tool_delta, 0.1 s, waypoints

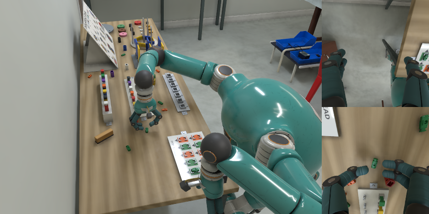R -64 813 909, 0 100 -1, -95 0 -30, 27, tips 0 -22 130, 12 22 131, -12 21 131. L 128 725 474, 1 100 0, -20 0 98, 126, tips 0 75 145, 12 -74 147, -12 -74 147. Base. Camera 1640, 0 61 79, 100 0 0

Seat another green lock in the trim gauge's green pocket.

R501498508500500500501t500500500i500500500m500500500 L501500500500501500500 B500500500
